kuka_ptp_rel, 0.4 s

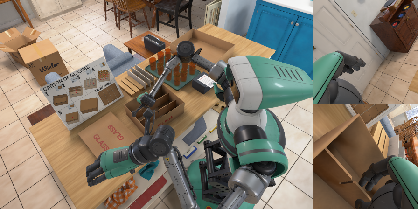R joints 117 38 -127 101 69 -93 102, 507 -276 68, -24 -26 -93, 68 -73 3, 22, tips 15 28 124, 24 65 125, 6 65 125, -10 40 66, -21 39 59. L joints 98 50 -36 98 54 -107 34, 526 308 455, 27 4 -96, -95 -17 -27, 96, tips 15 12 123, 21 -106 124, 4 -106 125, -13 -107 122, -28 -104 102. Torso joints 257. Base. Camera 352 547 1029, 7 -65 -75, -100 -5 -5

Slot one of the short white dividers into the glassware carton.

R: PTP_REL {A1 7.27, A2 2.81, A3 2.04, A4 1.37, A5 3.01, A6 -3.34, A7 -6.96}
R: GRIP(21.4)
L: PTP_REL {A1 0.25, A2 -0.19, A3 -0.08, A4 -0.24, A5 -0.09, A6 -0.08, A7 -0.09}
SET_torso({t1 -1.0})
